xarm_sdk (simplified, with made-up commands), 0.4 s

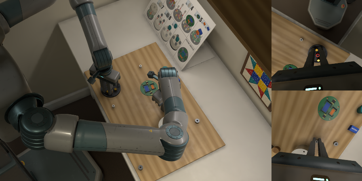R 604 -257 28, -1 0 -100, 100 10 -1, 12. L 448 -24 35, 0 0 -100, -44 90 0, 18. Base. Camera 34 -846 1534, 30 42 -86, 79 -61 -2
right.set_servo_cartesian([603.6, -256.9, 27.6, -179.7, -0.1, 95.5])
right.set_gripper_position(78)
left.set_servo_cartesian([447.9, -24.5, 35.0, 179.8, -0.1, -153.8])
left.set_gripper_position(121)
base.move(0.0, 0.0, 0.0)

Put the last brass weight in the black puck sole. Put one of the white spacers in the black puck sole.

right.set_servo_cartesian([603.7, -257.2, 27.3, -179.7, -0.1, 95.5])
right.set_gripper_position(63)
left.set_servo_cartesian([447.8, -24.4, 77.3, 179.8, -0.1, -153.8])
